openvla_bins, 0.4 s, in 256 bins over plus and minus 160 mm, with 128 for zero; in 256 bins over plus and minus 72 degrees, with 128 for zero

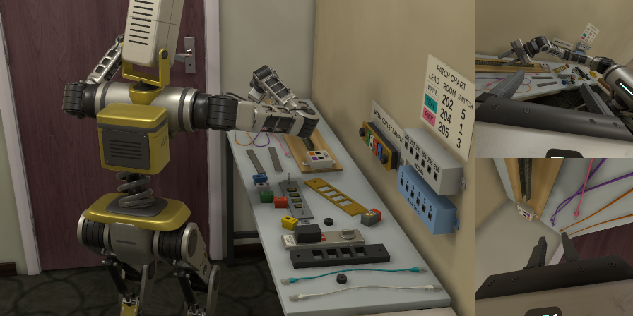R 88 -229 2392, -1 24 97, -59 79 -20, 30. L -226 -343 2253, 88 33 -35, -43 21 -88, 110. Base. Camera 939, 0 -91 -42

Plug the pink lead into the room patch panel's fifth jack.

117 154 162 88 120 166 61 128 128 128 128 128 128 255 128 128 128
